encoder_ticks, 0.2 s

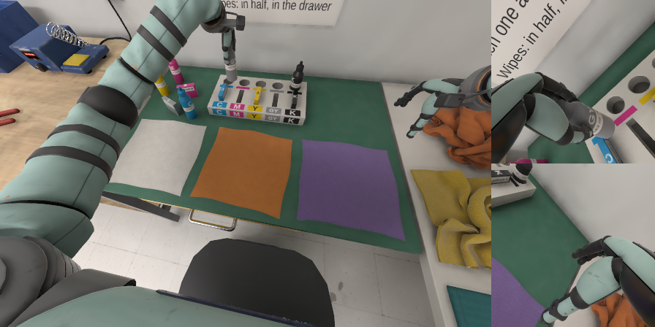R joints 123 96 -106 125 -126 65 -135, 520 -291 942, 0 0 -100, 100 0 0, 81, tips 13 -8 104, 18 86 105, 3 86 106. L joints 83 39 -34 75 77 -105 69, 702 161 949, 0 0 -100, -100 2 0, 28, tips 13 -17 105, 18 -58 105, 4 -58 105. Torso joints 150. Base. Head 10 48. Camera 198 13 1240, 45 12 -89, 17 -98 -4
3444,3137,838,3473,609,2791,517,81,13,-8,104,18,86,105,3,86,106,2995,2495,1665,2902,2923,853,2836,28,13,-17,105,18,-58,105,4,-58,105,150,0,0,2048,2161,2595

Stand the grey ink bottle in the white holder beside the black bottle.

3444,3138,838,3474,609,2790,516,80,13,-8,104,18,86,106,3,86,105,3020,2441,1653,2853,2901,900,2774,14,14,-35,100,17,-47,102,4,-51,103,150,0,0,2048,2162,2595
